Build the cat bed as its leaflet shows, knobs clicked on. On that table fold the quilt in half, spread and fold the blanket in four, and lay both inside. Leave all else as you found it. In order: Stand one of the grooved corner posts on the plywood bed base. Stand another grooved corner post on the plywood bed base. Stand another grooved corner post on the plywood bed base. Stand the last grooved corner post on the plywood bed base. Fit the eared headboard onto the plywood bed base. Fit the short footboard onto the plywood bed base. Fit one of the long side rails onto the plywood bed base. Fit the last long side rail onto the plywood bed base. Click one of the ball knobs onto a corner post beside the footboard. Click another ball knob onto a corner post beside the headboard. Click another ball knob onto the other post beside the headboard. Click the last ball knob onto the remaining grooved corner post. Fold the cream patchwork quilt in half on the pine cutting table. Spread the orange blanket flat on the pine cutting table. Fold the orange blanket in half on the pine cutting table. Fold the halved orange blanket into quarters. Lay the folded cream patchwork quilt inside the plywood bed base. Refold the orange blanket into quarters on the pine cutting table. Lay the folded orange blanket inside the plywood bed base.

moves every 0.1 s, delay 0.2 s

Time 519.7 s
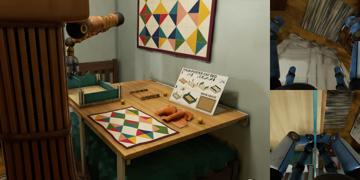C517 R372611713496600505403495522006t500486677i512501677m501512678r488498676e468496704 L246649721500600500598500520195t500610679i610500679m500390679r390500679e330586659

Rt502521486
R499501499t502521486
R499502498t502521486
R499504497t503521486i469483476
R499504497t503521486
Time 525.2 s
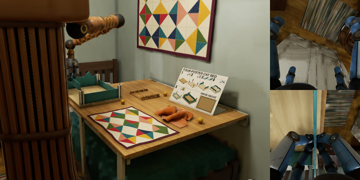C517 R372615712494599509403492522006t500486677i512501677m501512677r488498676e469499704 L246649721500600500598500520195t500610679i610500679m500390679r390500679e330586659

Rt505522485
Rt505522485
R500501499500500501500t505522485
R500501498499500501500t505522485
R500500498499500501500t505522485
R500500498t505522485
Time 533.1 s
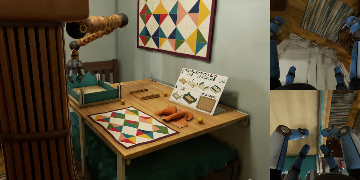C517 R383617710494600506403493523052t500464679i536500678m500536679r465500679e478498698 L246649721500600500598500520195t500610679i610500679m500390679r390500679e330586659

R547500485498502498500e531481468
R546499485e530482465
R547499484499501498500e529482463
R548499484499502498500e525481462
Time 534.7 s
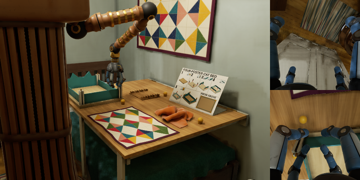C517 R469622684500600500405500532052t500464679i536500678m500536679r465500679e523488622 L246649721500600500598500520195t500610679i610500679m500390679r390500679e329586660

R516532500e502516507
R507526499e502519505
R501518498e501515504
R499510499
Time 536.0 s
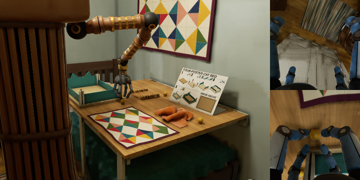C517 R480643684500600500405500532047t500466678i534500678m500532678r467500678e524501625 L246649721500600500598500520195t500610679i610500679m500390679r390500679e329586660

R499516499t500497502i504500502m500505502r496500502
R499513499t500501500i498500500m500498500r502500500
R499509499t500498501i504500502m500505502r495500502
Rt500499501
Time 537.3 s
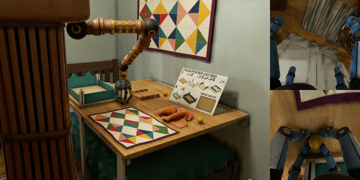C517 R480652684500600500405500532046t500467679i532500678m500532678r467500679e525508626 L246649721500600500598500520195t500610679i610500679m500390679r390500679e329586660

Rt500503500i498500500m500498500r502500500
Rt500505500i496500500m500496500r504500500
Rt500505500
Rt500505500i496500500m500496500r505500500
Rt500505500i496500500m500496500r505500500
Rt500505500i496500500m500496500r505500500
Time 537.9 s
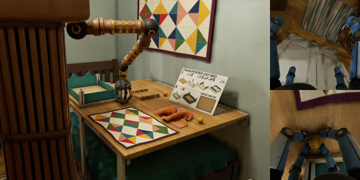C517 R480652684500600500405500532036t500473679i528500679m500529678r471500679e525508626 L246649721500600500598500520195t500610679i610500679m500390679r390500679e329586660

Rt500505500i496500500m500496500r505500500
Rt500500499i495500500m500501500r500500499
Rt500506497i493500497m500492496r508500496
Rt500515491i480500488m500478488r521500488
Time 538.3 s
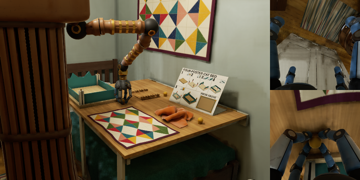C517 R480652684500600500405500532032t500476680i525500679m500527679r474500680e525508626 L246649721500600500598500520195t500610679i610500679m500390679r390500679e329586660

Rt500522487i471500481m500469481r531500481
Rt500518490i477500486m500475486r525500486
Rt500517491
Ri478499487
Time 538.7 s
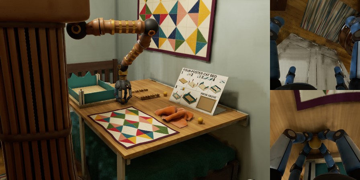C517 R480652684500600500405500532028t500478678i523500678m500525678r476500678e525509626 L246649721500600500598500520195t500610679i610500679m500390679r390500679e329586660

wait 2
R499495499
R499488499
R499481499
R499475499
R500470499e497467499
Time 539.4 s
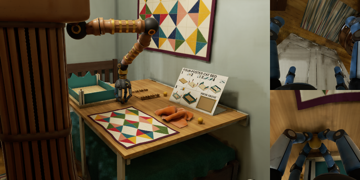C517 R480648684500600500405500532028t500478678i523500678m500525678r476500678e525504625 L246649721500600500598500520195t500610679i610500679m500390679r390500679e329586660

R499466499t500518490i476500485m500474485r526500485
R499465499t500520489i473500483m500471483r529500483
R499465499t500522487i470500480m500468480r532500480
R499465498t500523486i468499479m500466479r534500479
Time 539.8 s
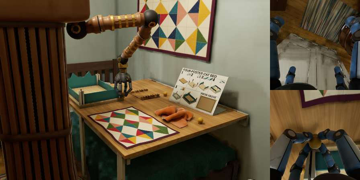C517 R480634684500600501405500532028t500478678i523501678m500525678r476500678e523490623 L246649721500600500598500520195t500610679i610500679m500390679r390500679e329586660

R499466500
R498468504e490469500
R496471510
R492482520
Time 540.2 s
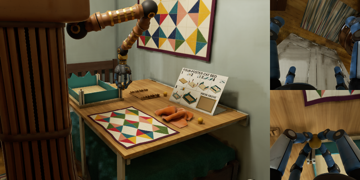C517 R480618685501600501405500532027t500478678i523500678m500525678r476500678e520476620 L246649721500600500598500520195t500610679i610500679m500390679r390500679e329586660

R489494529
R487501533t500521488i471500482m499470482r530500482
R488501533t500516491i478500487m499476487r524500487e502521522
R489501529e502523519
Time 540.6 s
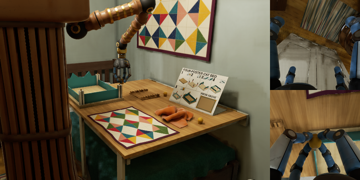C517 R477612693500600500405500532027t500478678i523500678m500525678r476500678e518474626 L246649721500600500598500520195t500610679i610500679m500390679r390500679e329586660

R491503523t500518490i476500486m500474485r526500485
R493506514t500517491i477500487m500476486r525500486
R496509505t500516491
R499506500
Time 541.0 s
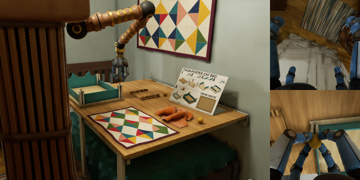C517 R472613708500600500405500532028t500478678i523501678m500525678r476500678e519484637 L246649721500600500598500520195t500610679i610500679m500390679r390500679e330586660

R500502499
hold
hold
R499501498
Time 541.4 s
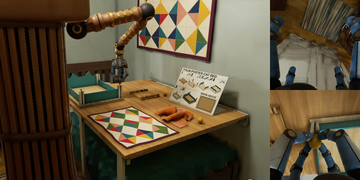C517 R472615709500600500405500532028t500478678i523501678m500525678r476500678e519485637 L246649721500600500598500520195t500610679i610500679m500390679r390500679e329586660

hold
R499502498
R499503498
R499503498
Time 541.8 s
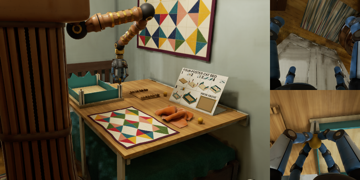C517 R472615708500600500405500532028t500478678i523501678m500525678r476500678e519485637 L246649721500600500598500520195t500610679i610500679m500390679r390500679e329586660

R499503499
R499503499
R499503499
R499503498
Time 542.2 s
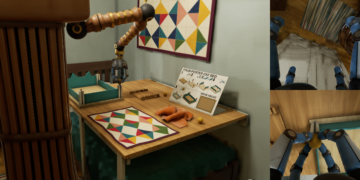C517 R472617708500600500405500532028t500478678i523501678m500525678r476500678e519486637 L246649721500600500598500520195t500610679i610500679m500390679r390500679e329586660

R499502498
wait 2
R500501499
R500503499
R499503499
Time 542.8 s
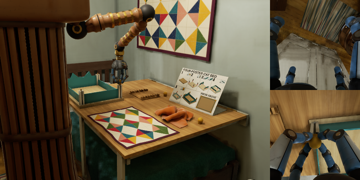C517 R472618708500600500405500532028t500478678i523501678m500525678r476500678e519487638 L246649721500600500598500520195t500610679i610500679m500390679r390500679e329586660

R499503499
R499503498t499517491i476499486m499474486r526500485
R499504498
Rt499520489i473499483m499471483r529501482
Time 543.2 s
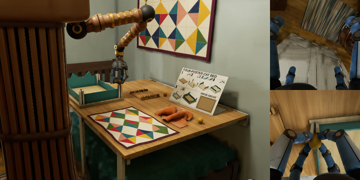C517 R472619708500600500405500532028t500478678i523500678m500525678r476500678e519488638 L246649721500600500598500520195t500610679i610500679m500390679r390500679e329586660

Rt499522487i470499480m499468480r532501479
Rt499523486i468499479m499467479r534501478
Rt499523486
hold
R499504498
R499505499
R499506499
R499507498
hold
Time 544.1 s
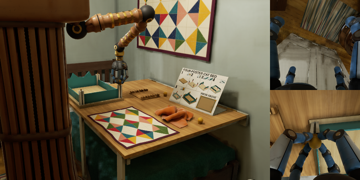C517 R472619708500600500405500532027t500478678i523500677m500525677r476500678e519488638 L246649721500600500598500520195t500610679i610500679m500390679r390500679e329586660

hold
R499507499
R499508498
R499509498t500523486m500467479
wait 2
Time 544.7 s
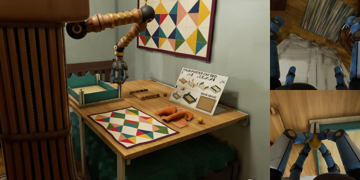C517 R472619708501600501405500532027t500478678i523500677m500525677r476500678e519489638 L246649721500600500598500520195t500610679i610500679m500390679r390500679e329586660

R499510498
R499511498
R499512498
R499513498
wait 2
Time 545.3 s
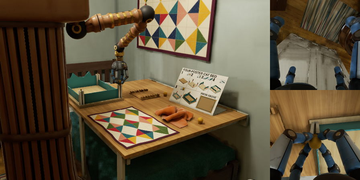C517 R472619708501600501405500532027t500478678i523500677m500524677r476500677e519489638 L246649721500600500598500520195t500610679i610500679m500390679r390500679e329586660

R500510498
R499507498
R499505498
R499502498e498496503
R499500498
R499497498
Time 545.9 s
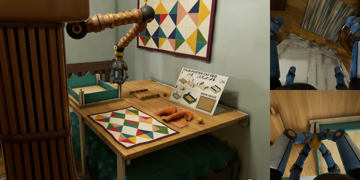C517 R472619708500600500405500532027t500478678i523500677m500525677r476500677e519488638 L246649721500600500598500520195t500610679i610500679m500390679r390500679e329586660

hold
Rt500519489i475500485m500474485r527500484
Rt500517491i478500487m500476487r524500486
hold
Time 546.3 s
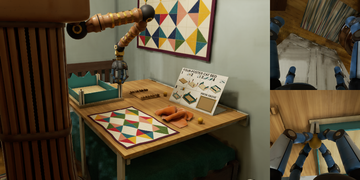C517 R472618708500600500405500532027t500478678i523500677m500525677r476500678e519487638 L246649721500600500598500520195t500610679i610500679m500390679r390500679e329586660

R499500499r524500487
hold
R499500499
R499502499
R499505499
R499507499
R499509498t500518490i476500486m500474486r526500485
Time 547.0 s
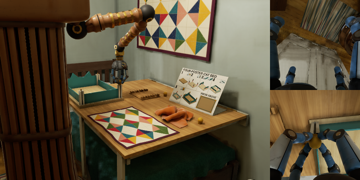C517 R472619708500600500405500532028t500478678i523500677m500525678r476500678e519488638 L246649721500600500598500520195t500610679i610500679m500390679r390500679e329586660

R500511498t500520488i473500483m500471483r529500482
R500514499t500523487i470500481m500468481r532500480
R499516499499500500500t500523486i468500480m500467479r533500479
R499518499
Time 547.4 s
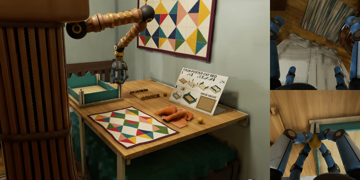C517 R472619708501600501405500532027t500478678i523500677m500525677r476500677e519489638 L246649721500600500598500520195t500610679i610500679m500390679r390500679e329586660

R499513500i472500482m500470481r530501481
hold
hold
hold
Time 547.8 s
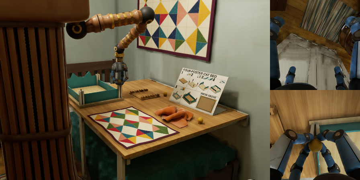C517 R472622708501600500405501532021t500482676i520500675m501522676r480499676e519491639 L246649721500600500598500520195t500610679i610500679m500390679r390500679e330586660

hold
R499505499t500510495i485500492m499484492r516500492
R499502499t500499500i499500500m500499500r501500500
R499502499i501500500m500501500r499500500
R499502498t500499500i501500500m500501500
